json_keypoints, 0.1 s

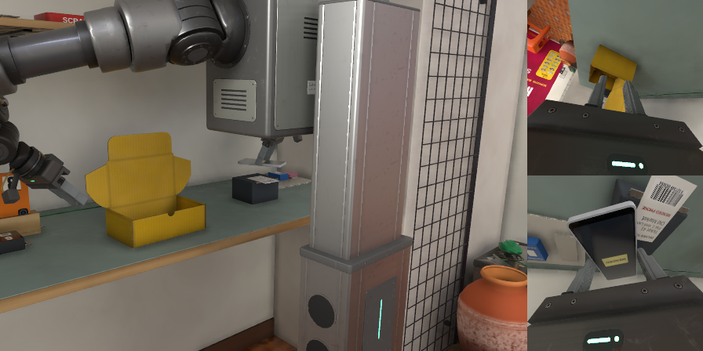R 552 -389 129, 37 17 -91, -44 90 -1, 74. L 439 315 131, 1 -72 -70, 97 17 -16, 30. Base. Camera -597 725 415, 70 -68 -21, -69 -72 2
{"right": {"points": [507.8, -410.4, 238.4, 572.9, -431.5, 129.3, 531.8, -347.4, 128.7]}, "left": {"points": [437.8, 400.6, 214.7, 463.8, 319.0, 127.0, 415.0, 310.3, 135.0]}, "base": [0.0, 0.0, 0.000]}

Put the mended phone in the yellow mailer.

{"right": {"points": [486.8, -374.6, 241.3, 551.8, -382.1, 131.5, 500.9, -311.0, 131.4]}, "left": {"points": [437.8, 400.7, 214.8, 463.8, 319.1, 127.1, 415.0, 310.3, 135.1]}}
